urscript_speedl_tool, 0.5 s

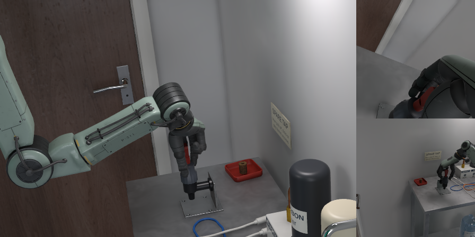R -62 688 1314, 1 100 0, 22 0 98, 39, tips 19 27 148, 30 85 150, 8 86 150, -13 48 79. Camera 821, -5 39 92, 99 12 0

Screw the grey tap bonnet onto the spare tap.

speedl(in_tool([-0.002, 0.001, 0.001, -0.01, 0.00, -1.02]), a=5)
rq_move(194)
set_thumb([0.000, 0.011, 0.000])
set_index([0.000, -0.012, -0.001])
set_middle([0.000, -0.015, 0.000])
set_ring([0.000, 0.000, 0.000])
